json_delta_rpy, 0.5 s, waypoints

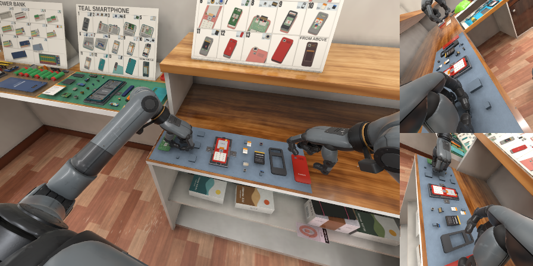R 504 -124 108, 0 0 -100, 59 81 0, 25, tips 17 18 107, 27 75 109, 6 44 75, -13 40 66. L 481 255 8, 0 0 -100, -29 96 0, 0, tips 17 -35 107, 25 -56 109, 6 -44 73, -13 -40 64. Base. Camera 125 32 505, 65 27 -71, 39 -92 0

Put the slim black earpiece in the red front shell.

{"right": {"position": {"x": -0.1, "y": -0.1, "z": 0.1}, "rotation": {"roll": -0.2, "pitch": 0.1, "yaw": 0.5}, "grip": 0.27, "thumb": {"thumb_x": 0.1, "thumb_y": 0.1, "thumb_z": 0.8}, "index": {"index_x": -0.4, "index_y": 0.1, "index_z": -0.1}, "middle": {"middle_x": 0.0, "middle_y": 0.1, "middle_z": -0.4}, "ring": {"ring_x": 0.0, "ring_y": 0.0, "ring_z": 0.1}}, "left": {"position": {"x": 0.8, "y": -1.9, "z": 10.9}, "thumb": {"thumb_x": 0.8, "thumb_y": -3.2, "thumb_z": -0.5}, "index": {"index_x": 0.0, "index_y": 1.2, "index_z": -0.8}, "middle": {"middle_x": 0.0, "middle_y": 0.0, "middle_z": -1.7}, "ring": {"ring_x": 0.0, "ring_y": 0.0, "ring_z": -1.7}}}
